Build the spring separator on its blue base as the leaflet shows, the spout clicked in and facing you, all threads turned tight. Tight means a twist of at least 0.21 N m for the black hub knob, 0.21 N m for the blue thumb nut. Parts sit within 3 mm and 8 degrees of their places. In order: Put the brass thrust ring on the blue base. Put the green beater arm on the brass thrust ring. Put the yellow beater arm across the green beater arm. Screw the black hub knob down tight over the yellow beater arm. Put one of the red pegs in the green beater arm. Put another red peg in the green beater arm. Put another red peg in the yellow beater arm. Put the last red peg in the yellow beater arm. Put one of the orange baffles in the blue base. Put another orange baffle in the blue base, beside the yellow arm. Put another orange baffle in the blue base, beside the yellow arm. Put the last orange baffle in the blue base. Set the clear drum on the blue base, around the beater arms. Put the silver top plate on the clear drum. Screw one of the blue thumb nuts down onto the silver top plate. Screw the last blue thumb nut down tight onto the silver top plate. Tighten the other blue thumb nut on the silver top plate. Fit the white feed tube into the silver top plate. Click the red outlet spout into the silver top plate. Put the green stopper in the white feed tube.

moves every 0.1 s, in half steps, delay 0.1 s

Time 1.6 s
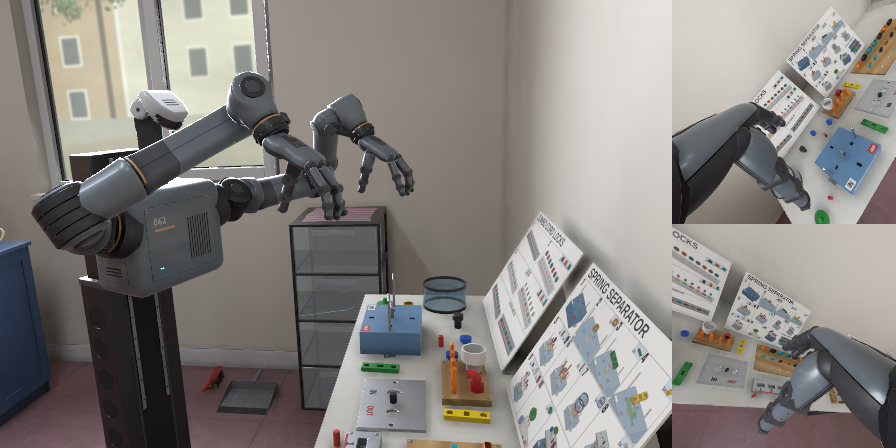C512 R485543484500600500585500447096t517487622i529606624m506607625r482607621e390538464 L526552584500600500415500553096t517513622i529394623m506393625r482393621e480556667

hold
B503500506
B509500521
B516501540
R509502503 L507504504 B522501554
B523501555
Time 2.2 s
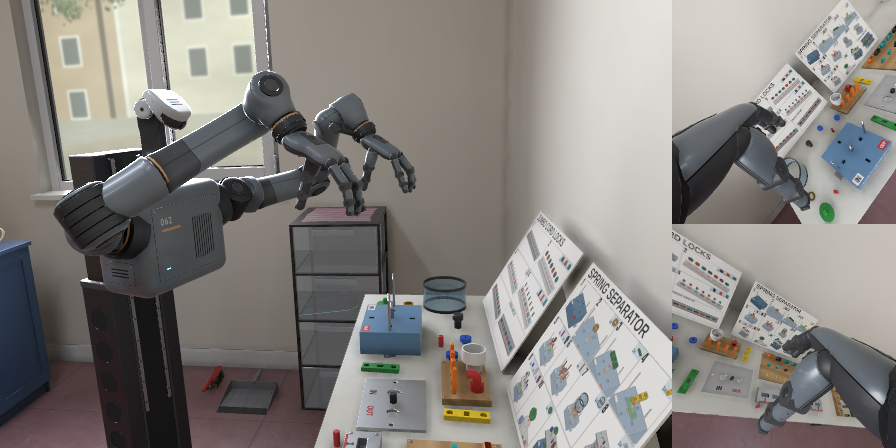C512 R496542490501600500589499454096t517487622i529606624m506607625r482607621e401538463 L529552593501600500411501545096t517513622i529394623m506393625r482393621e478556671

R504500504 B520501547
B514501532
L491494497
R491498494 L493494493
L494496494
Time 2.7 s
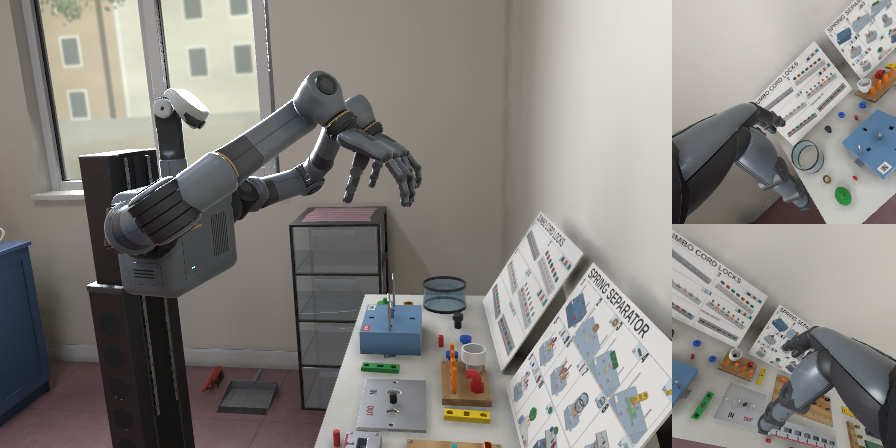C512 R516543503500600500594500465096t517487622i529606623m506607625r482607621e427538464 L535552610500600500406500534096t517513622i529394623m506393625r482393621e472556682

R497500497
hold
R503500503
hold
hold
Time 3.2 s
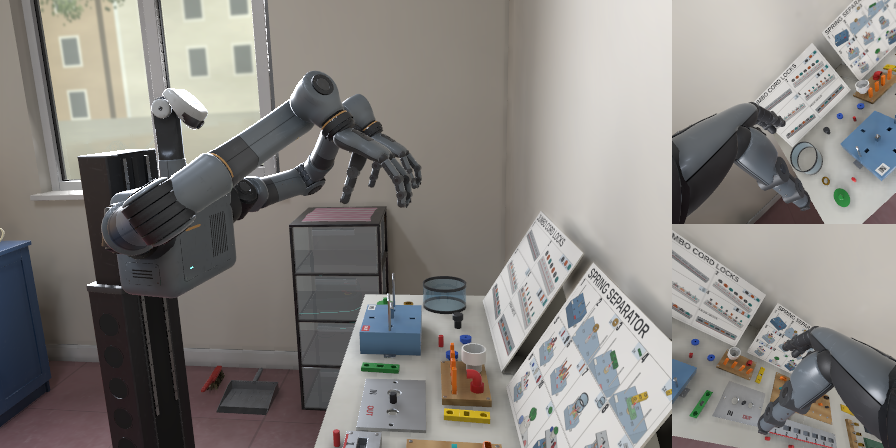C512 R515543502500600500594500465096t517487622i529606623m506607625r482607621e426538464 L535552608500600500406500535096t517513622i529394623m506393625r482393621e473556681

hold
hold
hold
R501498499499498499500
R503496494493496496500
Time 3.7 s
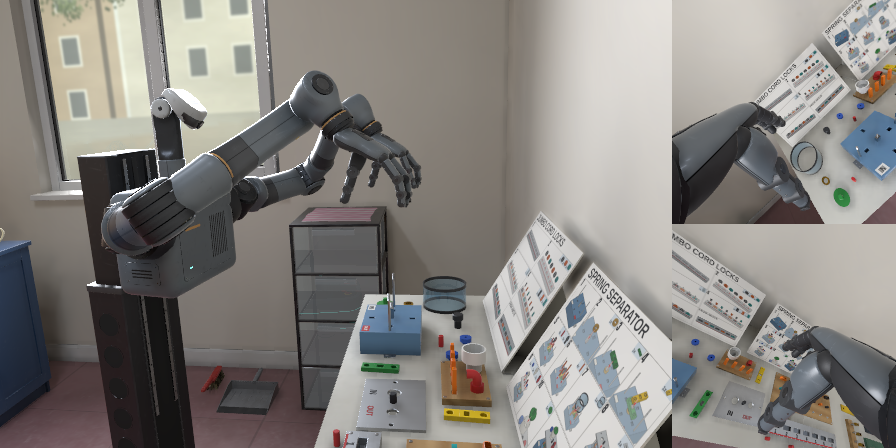C512 R515543502500600500594500465096t517487622i529606623m506607625r482607621e426538464 L535552608500600500406500534096t517513622i529394623m506393625r482393621e473556681

R506492491487494493500
R511486489481490490500
R515480484474486486500
R517476480467484482500e487490496
R518470479460480481500e484486496
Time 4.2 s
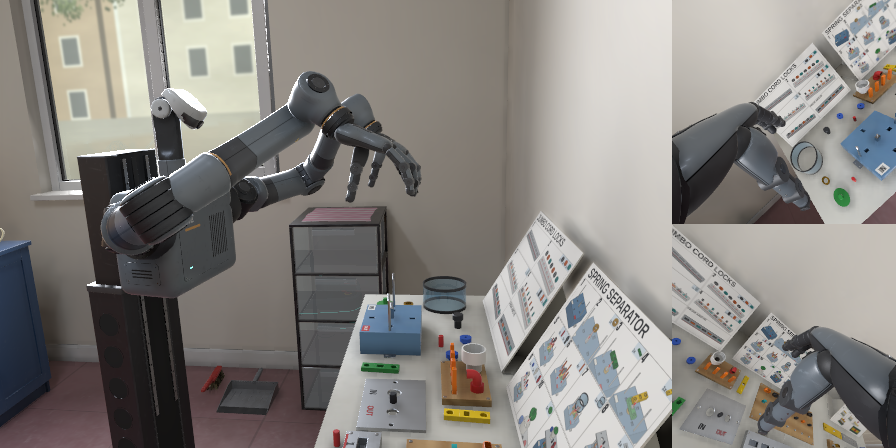C512 R518539498510598483596486475096t517487622i529606623m506607625r482607621e425538464 L534552608500600500406500534096t517513622i529394623m506393625r482393621e473556681

R520462480453478479500e486490495
R521456481444476477500e486490495
R521452487437474475500e482488493
R518444493430472477500e479488493
R514440503422470477500e479490493
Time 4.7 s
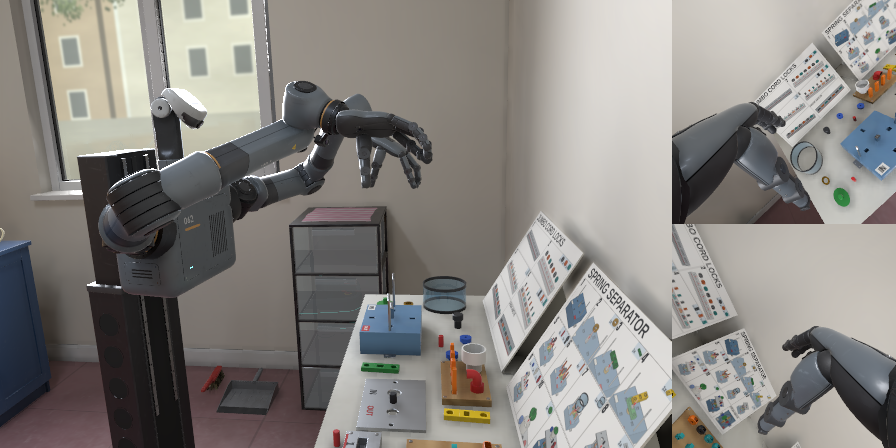C512 R525526492537573443592462511096t517487622i529606623m506607625r482607621e421534462 L534552608500600500406500534096t517513622i529394623m506393625r482393621e473556681

R510438513415470479500e476488493
R503440525406470479500e473486493
R496446541399470480500e472488492
R488454558394470483500e472490492
R480468575388472483500e469488492
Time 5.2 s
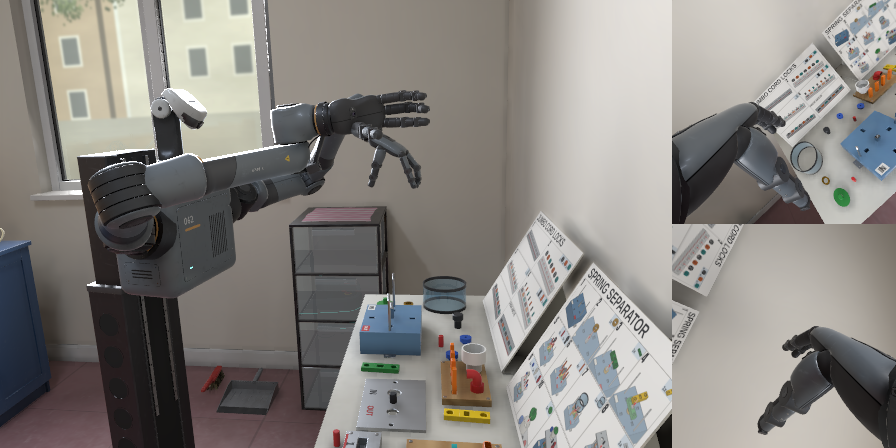C512 R527507498565500424575482564096t517487622i529606623m506607625r482607621e414531461 L534552608500600500406500534096t517513622i529394623m506393625r482393621e473556681

R472482587381472482500e467490493
R465496597374472481500e466492492
R459510602367472479500e462490493
R458524595365474478500e460488495
R460542578367476479500e460490495
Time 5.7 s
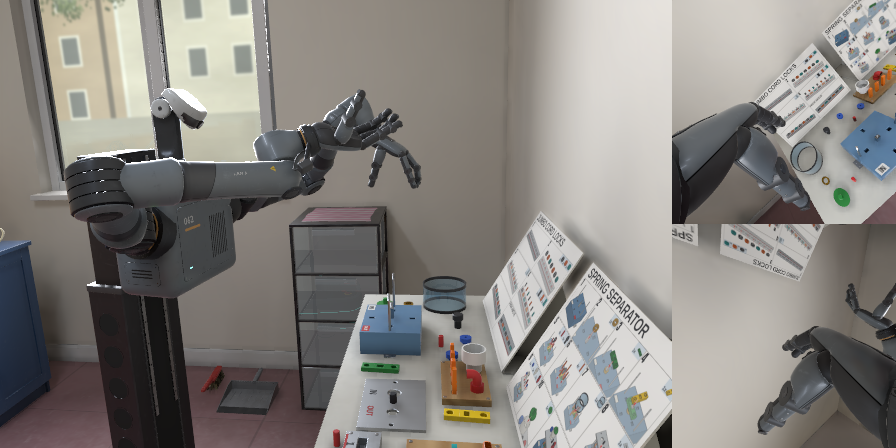C512 R518503527570429492561553559096t517487622i529606623m506607625r482607621e405528459 L534552608500600500406500534096t517513622i529394623m506393625r482393621e473556681

R463560559370478482500e457490495
R465578536372480482500
R469596512375480485500
R472610486380482492500
R474616461383482497500
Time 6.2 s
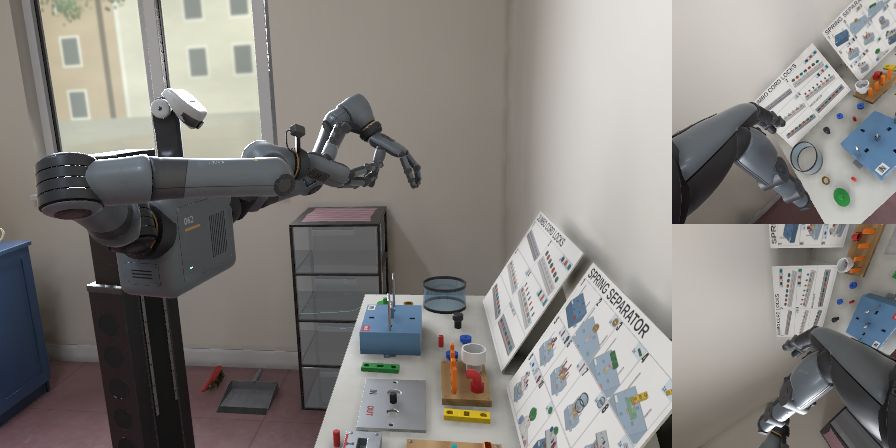C512 R508525540553467578567573485096t517487622i529606623m506607625r482607621e395526458 L534552608500600500406500534096t517513622i529394623m506393625r482393621e473556681

R474618438387482502500e467498499
R472614417394484506500e467496502
R469604400401486513500e469500500
R466592389407488518500e473504499
R464578382415488521500e476504499
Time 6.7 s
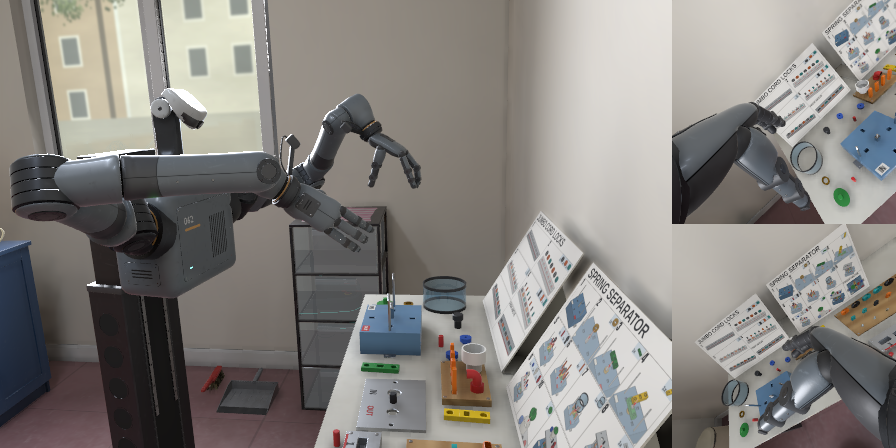C512 R499559519540553575570535438096t517487622i529606623m506607625r482607621e385526458 L534552608500600500406500534096t517513622i529394623m506393625r482393621e473556681

R461564382424490524500e477502500
R457552386432494526500e482502502
R457538395441496526500
R459526404451498525500
R461520417459500525500
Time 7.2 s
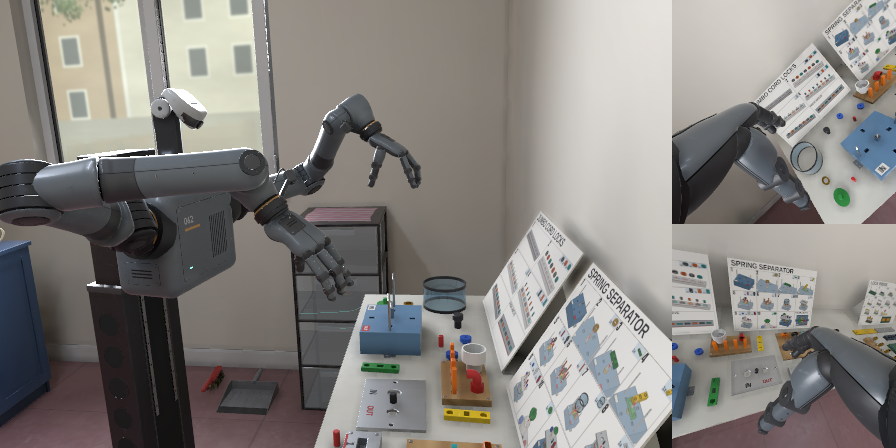C512 R487576486518594527570507429096t517487622i529606623m506607625r482607621e378527458 L534552608500600500406500534096t517513622i529394623m506393625r482393621e473556681

R464514431466500523500
R469508445473500519500
R477504461482500513500
R484502473487502510500
R491500486
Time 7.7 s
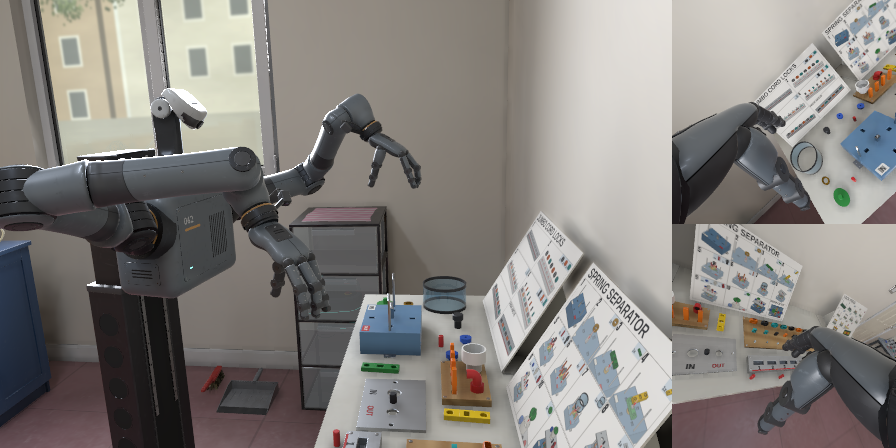C512 R478579469502600502569501428096t517487622i529606623m506607625r482607621e375529457 L534552608500600500406500534096t517513622i529394623m506393625r482393621e473556681

hold
hold
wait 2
L501500499503502497500
L504498499508506494500
L506498500513508490500
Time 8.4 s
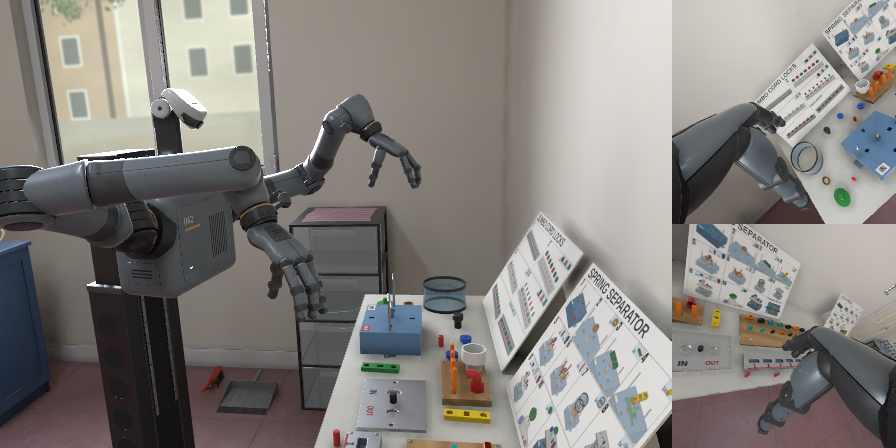C512 R477579468500600500569500428096t517487622i529606623m506607625r482607621e375529457 L535552608501600501406501535096t517513622i529394623m506393625r482393621e473556681

L508498500515512487500
L513496501521516484500e500484497
Re500494503 L516494501528518480500e499480499
L517492500532520475500e500480497
L517490500536524474500e499482499
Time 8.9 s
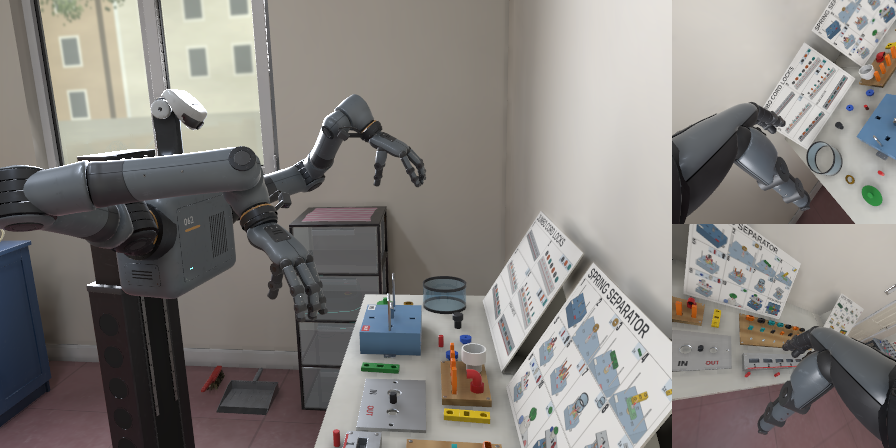C512 R477579468500600501569501428096t517487622i529606623m506607625r482607621e375529458 L538551609516597518412506547096t517513622i529394623m506393625r482393621e473553680

L518488501543526472500e497480500
L521482501549530470500e496480501
L520478503553530468500e494476500
L520474503559530468500e493474502
L518468501566532467500e492472500
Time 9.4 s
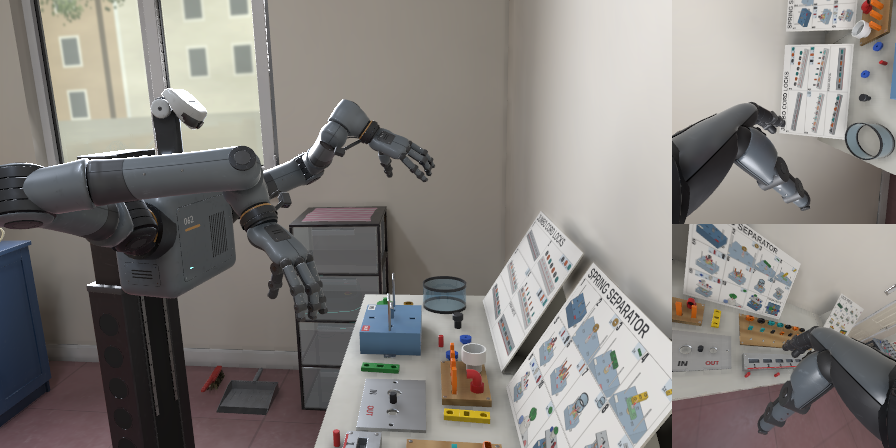C512 R477579468500600501569500428096t517487622i529606623m506607625r482607621e375528458 L545546610548574547428502570096t517513622i529394623m506393625r482393621e473547680

L516462501573532465500e490476502
R500500500 L513458498579532465500e487476504
L508456494584532465500e485474504
L504456487587532465500e482478507
L502464472590536465500e482480505
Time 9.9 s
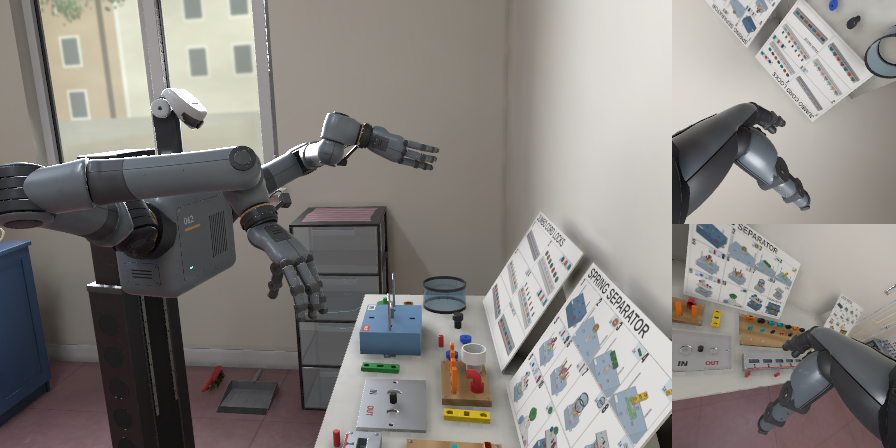C512 R477579468500600501569500428096t517487622i529606623m506607625r482607621e375528458 L550533610580511559447467578096t517513622i529394623m506393625r482393621e470540680

L506478450591544466500e479480507
L507498429587552470500e480488512
L503520419580558475500e480494512
L492538417576562476500e479496513
L476552418572564475500e479498513
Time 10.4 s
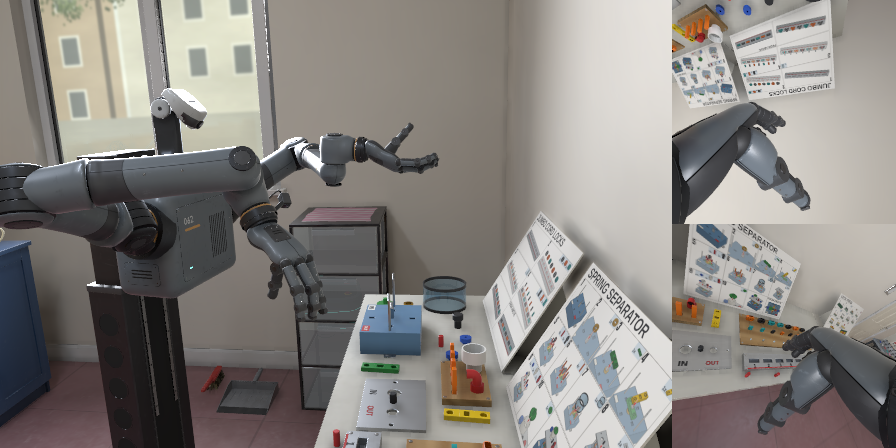C512 R477579468500600501569500428096t517487622i529606623m506607625r482607621e375529458 L551528593589454504460425553096t517513622i529394623m506393625r482393621e465536683

L465562427569564475500e476496513
L460566441565562474500
L463562461555560475500
L470560485546556478500
L476556507541552481500
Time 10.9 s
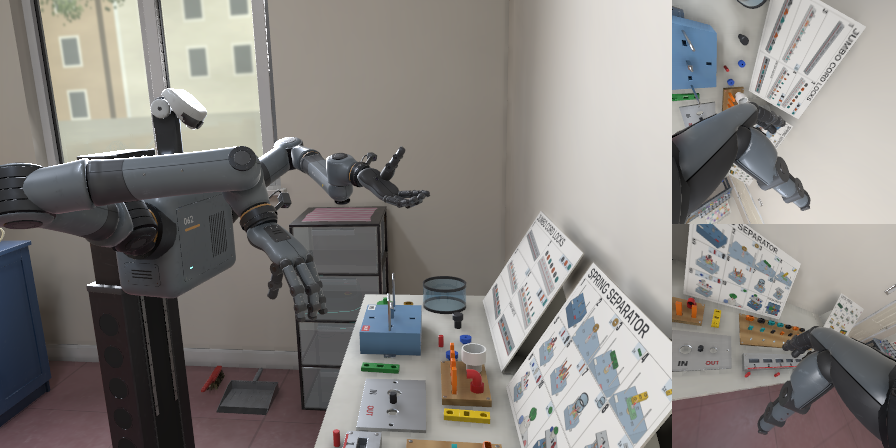C512 R477579468500600501569500428096t517487622i529606623m506607625r482607621e375528458 L541544573556457430460411523096t517513622i529394623m506393625r482393621e459536686

L478558523538548484500
L471558530538548484500
L455558526542554482500
L432552509548562474500
L421546493552564464500
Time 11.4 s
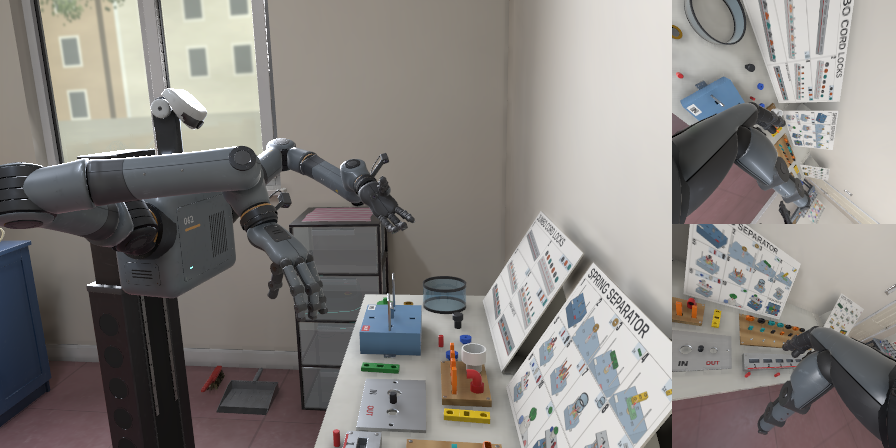C512 R477579468500600501569500428096t517487622i529606623m506607625r482607621e375528458 L530561577509484402452413510096t517513622i529394623m506393625r482393621e453537690

L422542486553562460500
L436540488555556458500
L452540498553548457500e521488484
L472540512552542458500e520484486
L486536523555538458500e518482484
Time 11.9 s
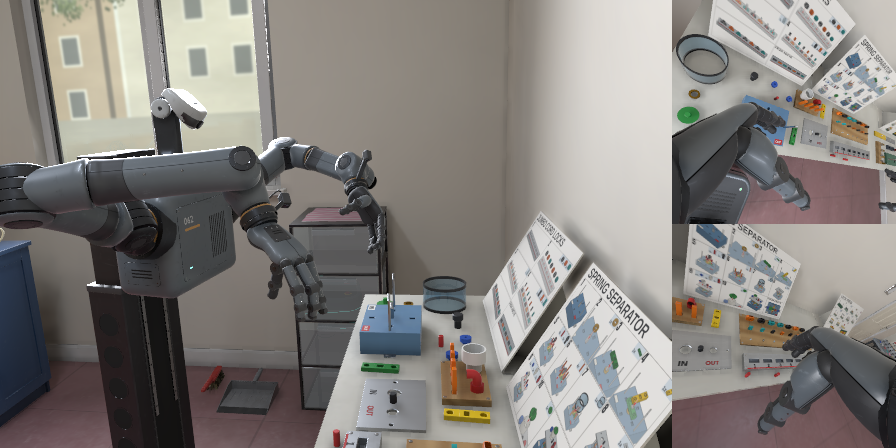C512 R477579468500600501569500428096t517487622i529606623m506607625r482607621e375528458 L510575576462538415426433503096t517513622i529394623m506393625r482393621e456536688

L502532533553530462500e517484486
L515522537549524464500e513484487
L525516541546518464500e510482487
L530506541543514467500
L533498541541510470500
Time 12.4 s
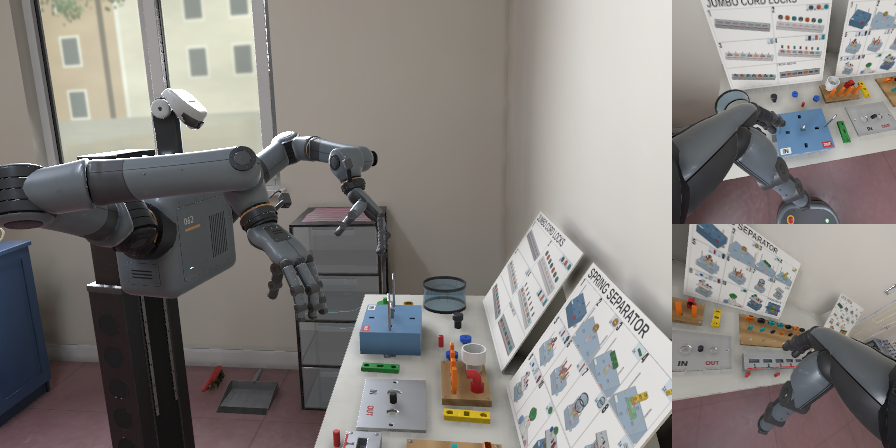C512 R477579468500600501569500428096t517487622i529606623m506607625r482607621e375529458 L512584586467583456407463500096t517513622i529394623m506393625r482393621e459531684

L536490538536508471500
L534486533532506473500
L532484531528502477500e504484490
L527482526522500480500e503484489
L523482519518500484500
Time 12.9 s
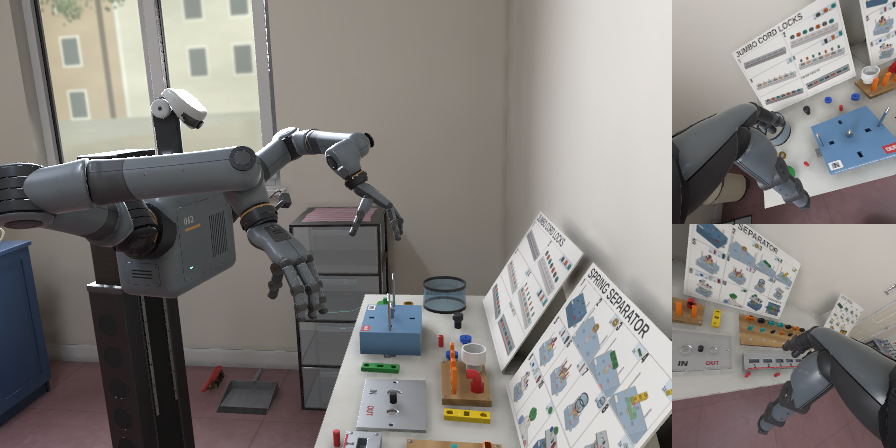C512 R477579468500600501569500428096t517487622i529606623m506607625r482607621e375528458 L522583597489599488401489498096t517513622i529394623m506393625r482393621e461528682

L517486517515500487500
L513490513511500491500
L507494507506500494500
hold
hold
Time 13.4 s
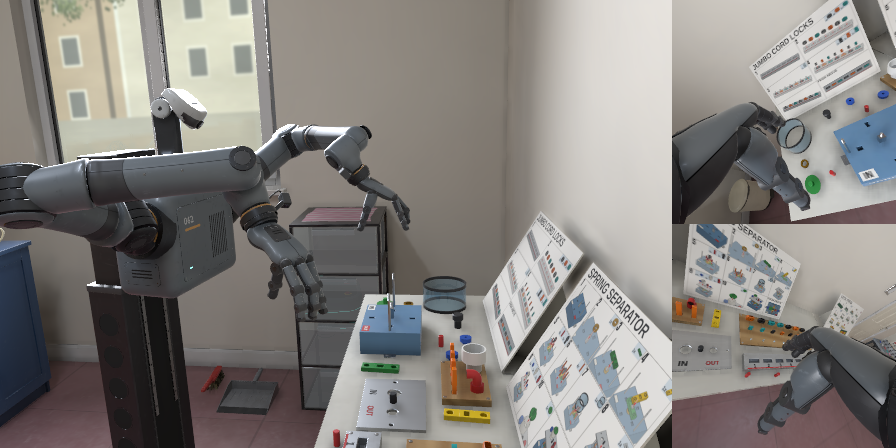C512 R477579468500600501569500428096t517487622i529606623m506607625r482607621e375528458 L527579602500600500400500497096t517513622i529394623m506393625r482393621e461526681

hold
L500500500m500504500
Lm500524498r501516502
Lm500550481r504543493
Li500501500m500555457r505562466
Lm500535457r503547448
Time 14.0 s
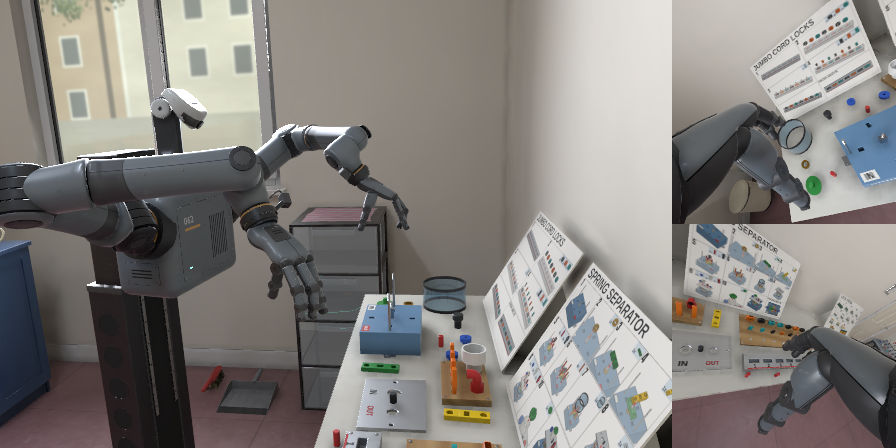C512 R477579468500600501569500428096t517487622i529606623m506607625r482607621e375528458 L527579602500600500400500497089t517513622i529394623m506420621r484413622e461526681

Lm500513474r501521455
hold
Lm500501495
Lt500499500i500504501
L509504508500496500500t500493502i499512502
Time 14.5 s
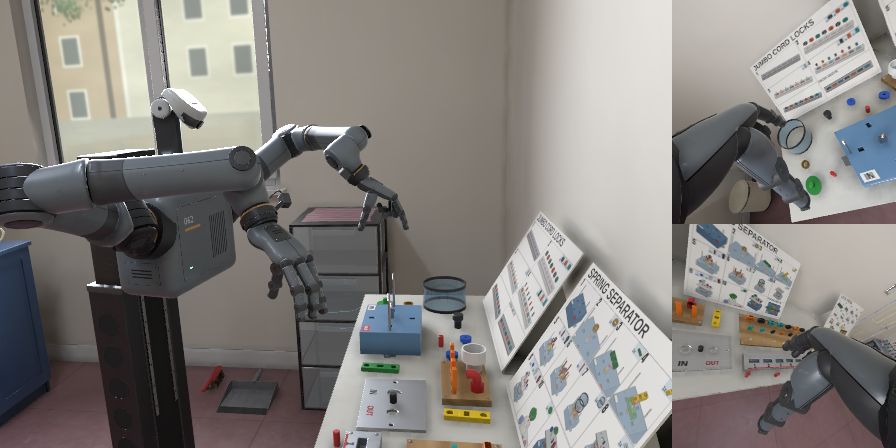C512 R477579468500600501569500428096t517487622i529606623m506607625r482607621e375528458 L527579602500600500400500497071t517513622i529395624m506456578r487459567e461526681

L522512521500488500500t500488502i499516499
L533538532500476500500t500486501i499513496
L540566539500462500500i499511490
L542584538501450499500t500494500i499511486e536490468
L539590535501444499500i499511489e549486453
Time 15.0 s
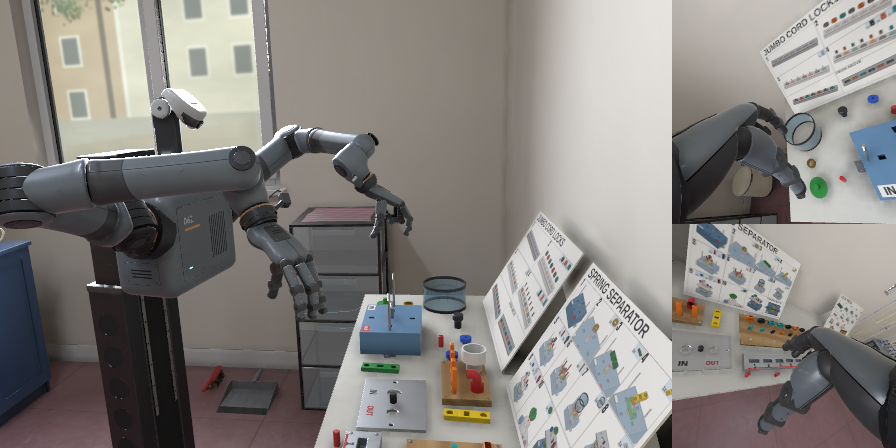C512 R477579468500600501569500428096t517487622i529606623m506607625r482607621e375528458 L533587608500600500402500479047t517499625i527415620m506456575r487459567e464527680

L532592528501442499500t500499496i500503494
L526598525501440499500t500494491i500503498
L522602521501440499500t500489485i500503500
L516602515501444499500t500490486
L510594510500456497500t500491492
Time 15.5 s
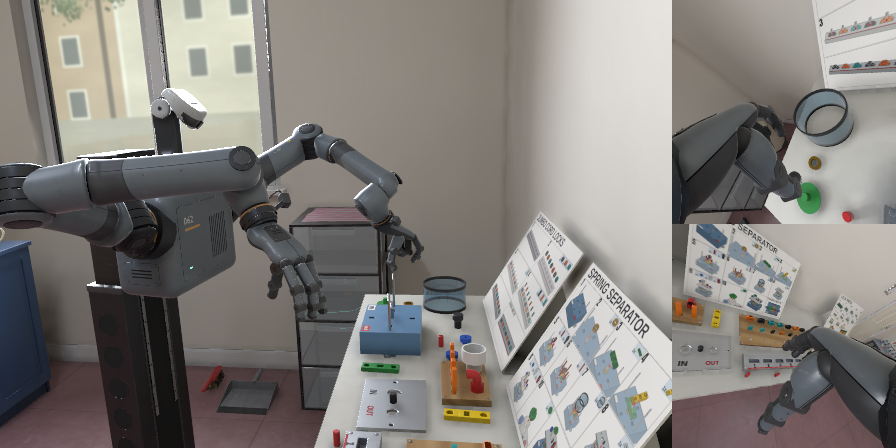C512 R477579468500600501569500428096t517487622i529606623m506607625r482607621e375528458 L542614616500600501428500431032t517489616i527425609m506456575r487459567e479527665

L506584506500466497500t500498502i500504499m500500499r500500499
L501564501500480500500t500499500i500500499m500500499e529524464
L500544500500492500500t500498499i500499500m500500501
L500522500m500500501
hold
